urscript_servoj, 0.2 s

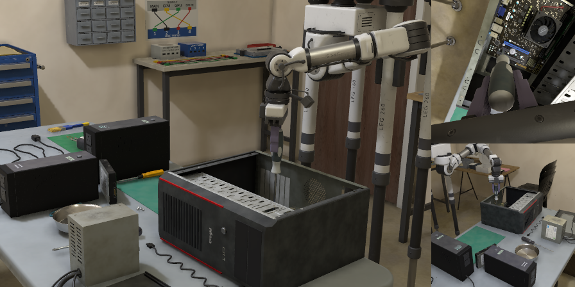R joints -84 109 91 124 74 78 -164, 608 135 244, -1 -2 -100, 82 57 -2, 31. Torso joints 674. Base. Camera 1837 1256 731, -64 -71 -28, -75 67 1
servoj([-1.4607, 1.9043, 1.5942, 2.1684, 1.2840, 1.3639, -2.8542])
rq_move(183)
set_torso([0.674])
set_base([0.000, 0.000, 0.0000])

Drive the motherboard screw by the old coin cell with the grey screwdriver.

servoj([-1.4675, 1.8981, 1.6049, 2.1702, 1.2954, 1.3583, -2.8464])
rq_move(205)
